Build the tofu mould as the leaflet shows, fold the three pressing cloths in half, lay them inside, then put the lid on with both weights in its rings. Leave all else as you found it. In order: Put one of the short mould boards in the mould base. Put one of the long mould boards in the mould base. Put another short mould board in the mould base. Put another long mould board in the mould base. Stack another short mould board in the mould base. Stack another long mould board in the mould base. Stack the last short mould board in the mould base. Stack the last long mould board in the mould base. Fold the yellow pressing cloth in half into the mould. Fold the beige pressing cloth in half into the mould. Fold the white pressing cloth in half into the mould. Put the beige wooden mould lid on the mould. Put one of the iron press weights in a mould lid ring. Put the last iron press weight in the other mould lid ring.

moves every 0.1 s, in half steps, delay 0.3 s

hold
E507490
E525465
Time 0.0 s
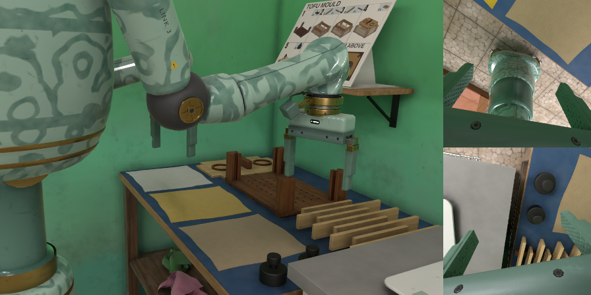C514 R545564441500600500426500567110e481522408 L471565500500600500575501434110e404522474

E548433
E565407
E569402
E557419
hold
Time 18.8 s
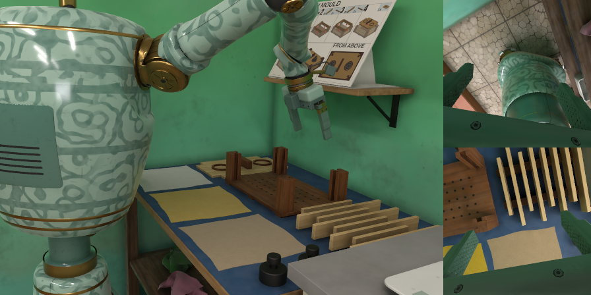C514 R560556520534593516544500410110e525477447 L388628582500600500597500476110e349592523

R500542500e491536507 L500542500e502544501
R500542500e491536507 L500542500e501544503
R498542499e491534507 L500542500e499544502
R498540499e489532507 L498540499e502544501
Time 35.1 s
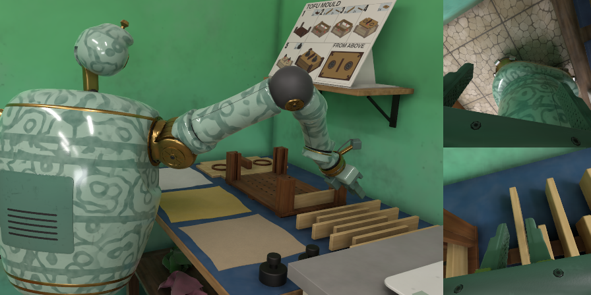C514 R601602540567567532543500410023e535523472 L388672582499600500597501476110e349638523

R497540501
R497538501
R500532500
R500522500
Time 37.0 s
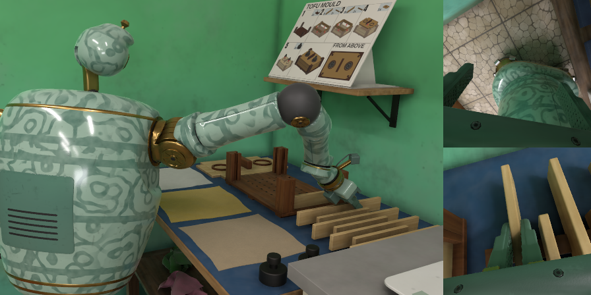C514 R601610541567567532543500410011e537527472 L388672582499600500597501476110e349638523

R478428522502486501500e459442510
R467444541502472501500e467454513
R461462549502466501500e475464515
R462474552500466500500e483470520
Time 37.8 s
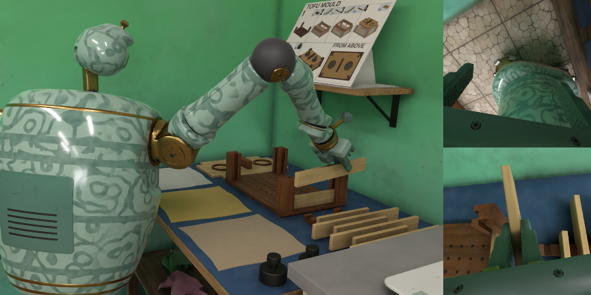C514 R591584552557567548564500424011e524507478 L388672582499600500597501476110e349638523

R467498555501466498500
R467498555500464500500e497478563
R467498555500466500500e498482562
R466500554502466501500e502492552
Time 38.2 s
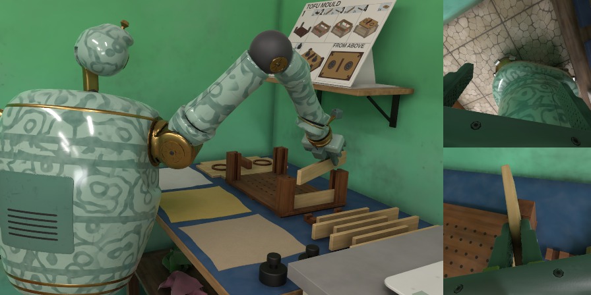C514 R585584563545567559580500439011e525505484 L388672582499600500597501476110e349638523

R467498552502466501500e504498544
R467498552500464500500e511506537
R466498554500464500500e515510530
R464500553500466500500e518516525
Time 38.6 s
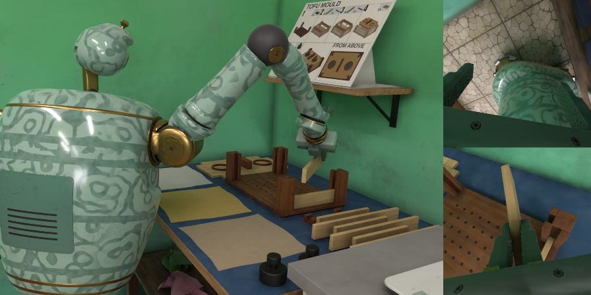C514 R578584574529566569592500461011e524501496 L388672582499600500597501476110e349638523

R465500551502466501500e519518523
R465498551502466501500e518518529
R467498552500466500500e516516535
R467498552500466500500e516518540
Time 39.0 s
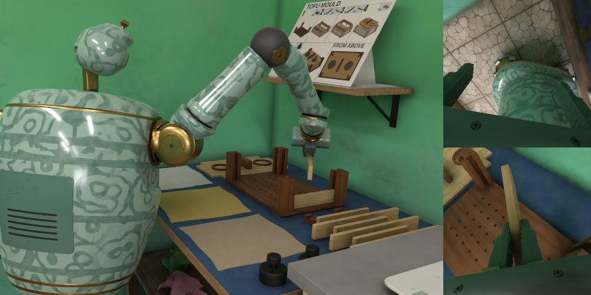C514 R571584586511567574599500486011e527503503 L388672582499600500597501476110e349638523

R469498552502466501500
R472500551502464501500
R478500549500464500500
R483500548500466500500
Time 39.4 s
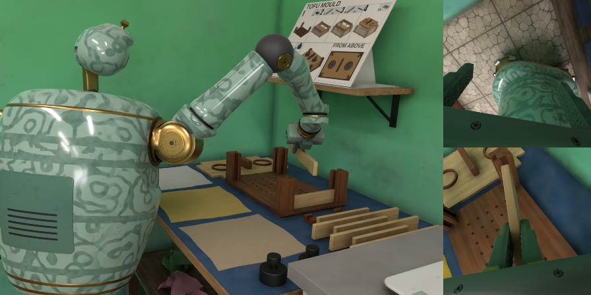C514 R563584598490567574599500514011e531508512 L388672582499600500597501476110e349638523

R488500539500474500500
R493500528502482501500
R496498514503490499500
hold
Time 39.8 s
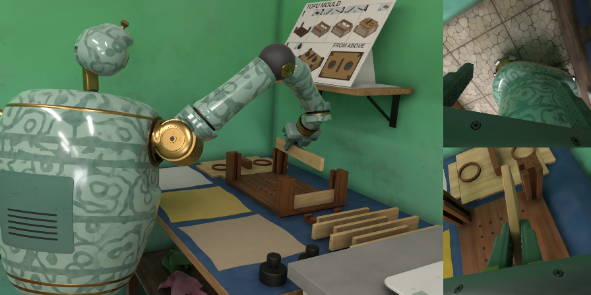C514 R558585608472567569593500538011e534514523 L388672582499600500597501476110e349638523

R498498499
hold
R500498500
R503498502 B499502500
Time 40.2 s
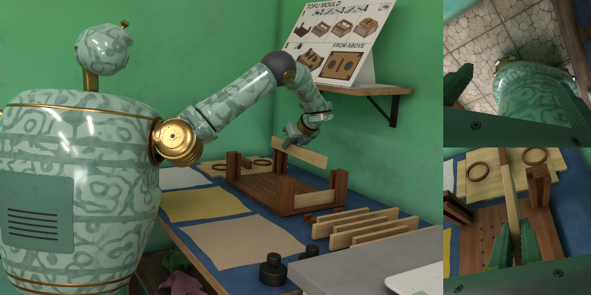C514 R558585611468566568590500544011e535516524 L388672582499600500597501476110e349638523

R511498504 B497504500
R515498506 B494507500
R519496507 L498498499 B492509500
R521498508 B492510500
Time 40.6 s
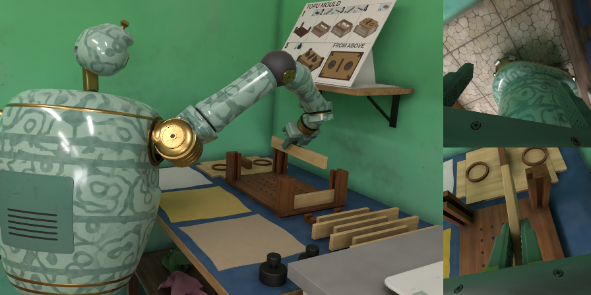C514 R558585611468566568590500544011e534516525 L388672582499600500597501476110e349638523

R520498510 B493509500
R518500509 B494508500
R511500504 B496505500
hold
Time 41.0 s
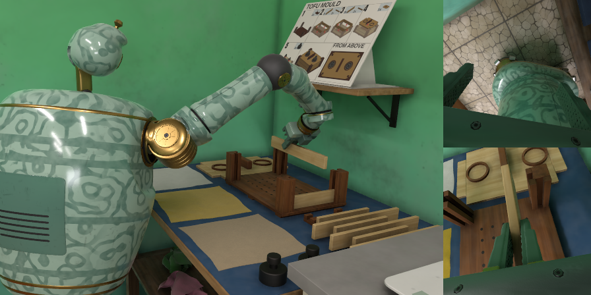C514 R558585611468566568590500544011e532518525 L384672580500600500597500476110e345638521

hold
hold
hold
hold
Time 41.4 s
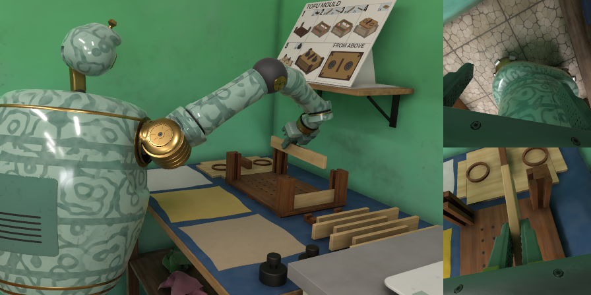C514 R557585611468566568590499543011e530520526 L381672578500600500597500476110e342638520

hold
R506500506
R513500510499500497500
R520504517499498497500
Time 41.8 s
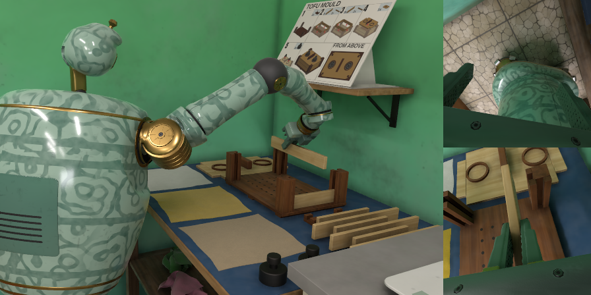C514 R558585611468566568590500543011e530520526 L381672579500600500597500476110e342638520

R527502521499498497500
R533504522
R535502519
R531502514
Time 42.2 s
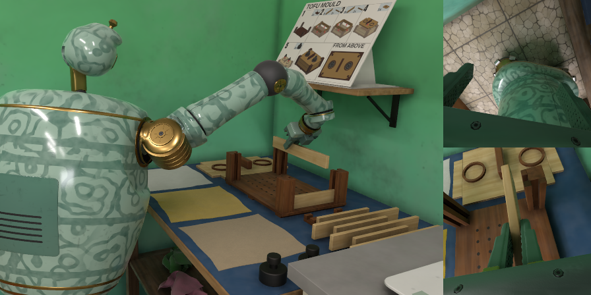C514 R560585614468567567590499544011e530523528 L381672579500600500597500476110e342638520

R523500509
R510500506
hold
hold
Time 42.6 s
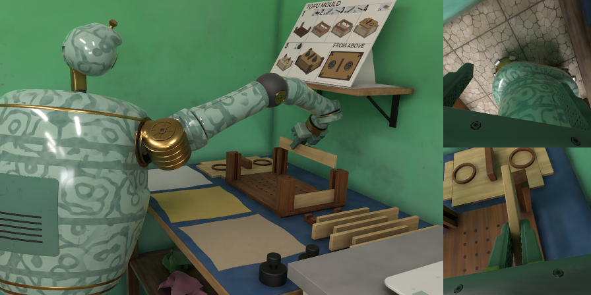C514 R567586618468567567590499544011e532531534 L381672579499600500597501476110e342638520

hold
hold
hold
R499496497
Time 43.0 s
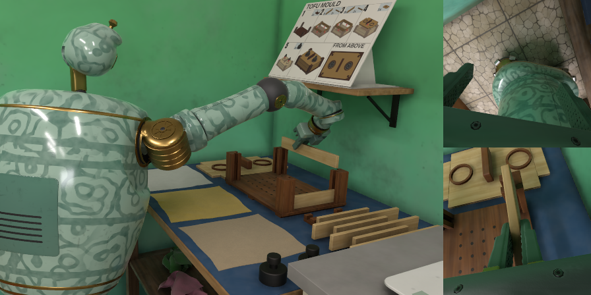C514 R568587618468567567590498544011e532533536 L381672579499600500597501476110e342638520

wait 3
R498502499498500499500
R499504497
R501506498
R501508498
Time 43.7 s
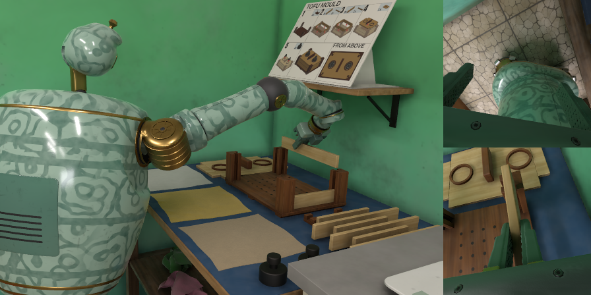C514 R568586618468567567590498544011e532533535 L381672579499600500597501476110e342638520

R500508500
R498508499
R498508499
R500508500
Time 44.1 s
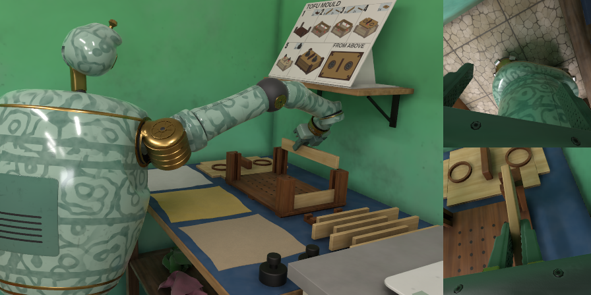C514 R568588618468568566590498544011e532534536 L381672579499600500597501476110e342638520

R500506500
hold
hold
hold
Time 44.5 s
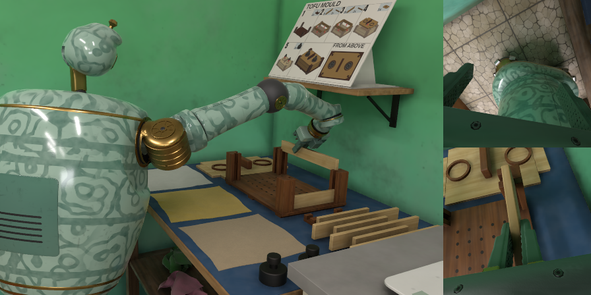C514 R568590618468568567590498544011e533535536 L381672579500600500597501476110e342638520

R498504499
R498510499
R498518499
R500522500
R500528500
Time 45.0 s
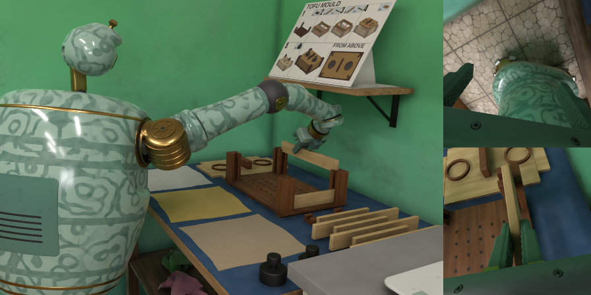C514 R568591618468568567590498544011e533535536 L381672579500600500597501476110e342638520

R500534500
R498536499
R498536499
R498536499
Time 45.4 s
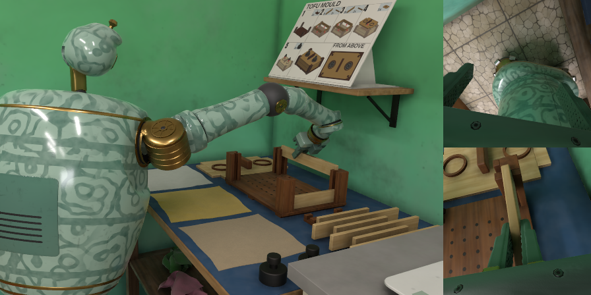C514 R568597618468568567590498544011e533538537 L381672579499600500597501476110e342638520

R501538498
R501538498500500500500
R500534500
R498526499
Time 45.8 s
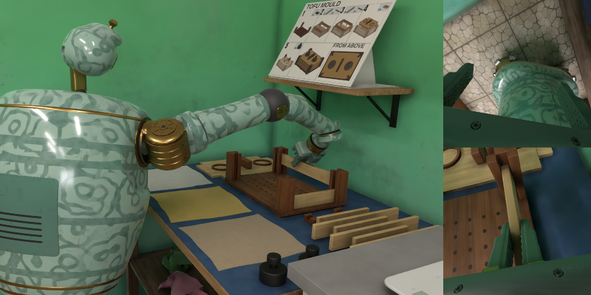C514 R568604618468567567590499544011e534541538 L381672578499600500597501476110e342638520

R498516499
R500510500
R500506500
hold
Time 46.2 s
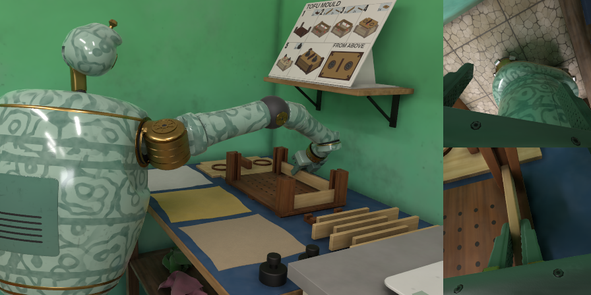C514 R568611618468567567590499544011e534546539 L381672579499600500597501476110e342638520

hold
hold
R498500499500500500511
hold
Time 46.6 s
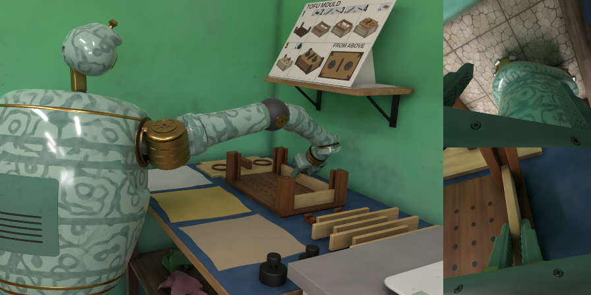C514 R568613618468567567590499544011e534547539 L381672579499600500597501476110e342638520

hold
R501498498
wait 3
R501480498
R501458494
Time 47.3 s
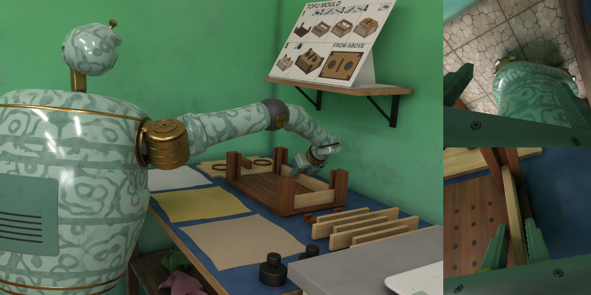C514 R568613618468567567590499544022e534547539 L381672579500600500597501476110e342638520

R498438485500504500500
R494432471500512500500
R489438452502524501500e495400427
R484450432501532503500
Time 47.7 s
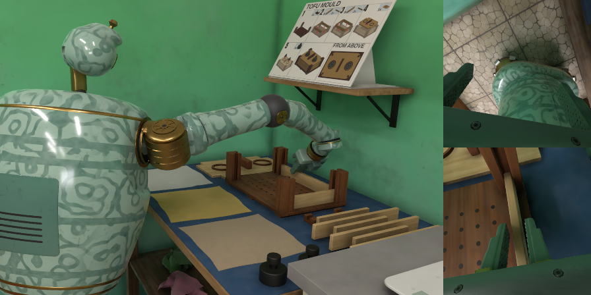C514 R569607618468567567590499544022e534545539 L381672579499600500597501476110e342638520

R482460424499534502500
R487464427499536502500
R501476436499536502500
R519486441499536502500
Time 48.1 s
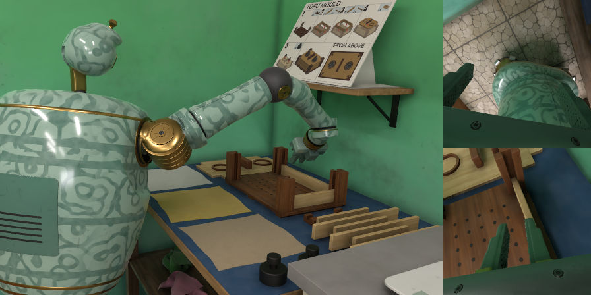C514 R566595605482567573597499524022e532521521 L381672578500600500597501476110e342638520

R528494445498536499500
R528494445498536499500
R527492444498536499500
R529492443500538500500
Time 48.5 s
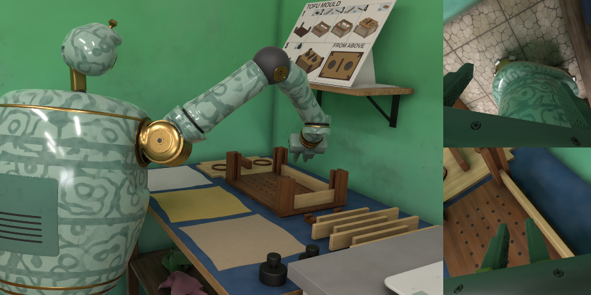C514 R568591594499567575600500501022e529513512 L381672579500600500597500476110e342638520

R529494443500538500500
R527494444500536500500
R527492444498536499500
R528492442498536499500
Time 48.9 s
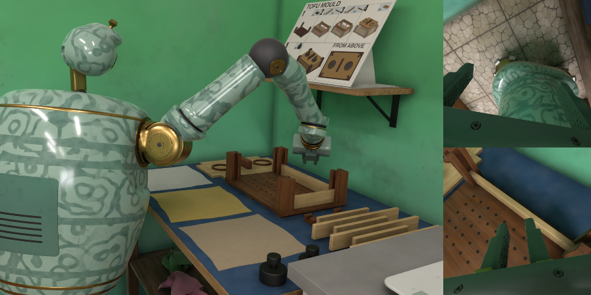C514 R575590581521566572596500472022e525508500 L381672579500600500597500476110e342638520

R528492442500536500500
R526494441500536500500
R525498443498538499500e495510453
R524500444498536499500e498512460
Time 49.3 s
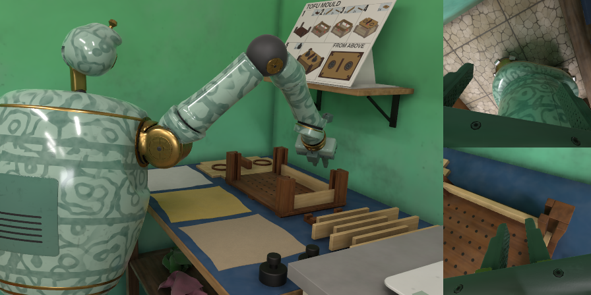C514 R580589570537567565587500451022e524507493 L381672579500600500597500476110e342638520

R526500445500536500500e499512462
R524500444500536500500e499512467
R519500453498530499500e499508478
R512500468498522499500
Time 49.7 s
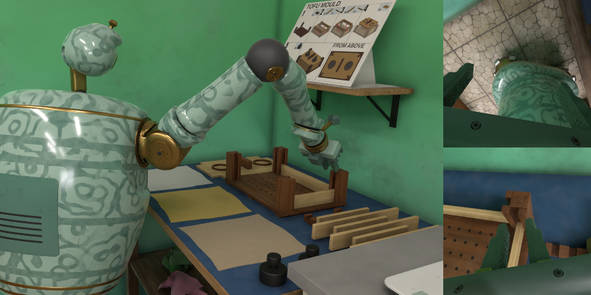C514 R587588557554567552569500427022e523510480 L381672579500600500597500476110e342638520

R509500482
R502500492500504500500
hold
hold
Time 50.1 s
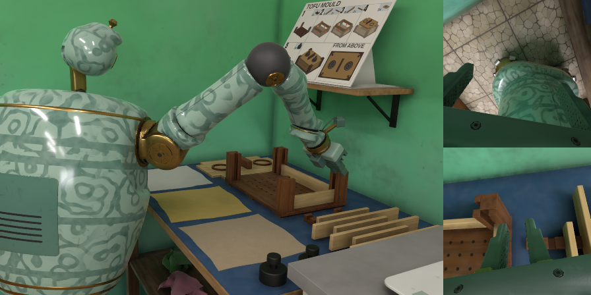C514 R589588549562567542556500417022e523511477 L381672579499600500597501476110e342638520

R500498500
Re506516485
R499500502e512536468
R499500502e518550457
Re518556457
